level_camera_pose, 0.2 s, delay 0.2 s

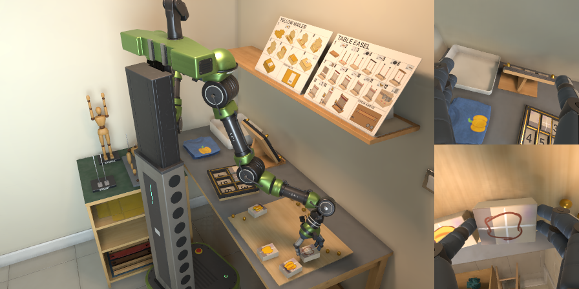R 356 1202 1139, 4 100 4, 94 -5 33, 76, tips 0 -48 145, 12 46 146, -12 46 147. L -51 751 2035, 74 55 38, 52 -11 -85, 126, tips 0 75 145, 12 -74 147, -12 -74 147. Base. Camera 1268, -2 50 87, 100 3 0
R589801535504600504594495533076t500500500i500500500m500500500 L487688759574555538552489415126t500500500i500500500m500500500 B500500500

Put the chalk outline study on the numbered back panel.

R576792562526597500595475518074t500502500i500499500m500498500
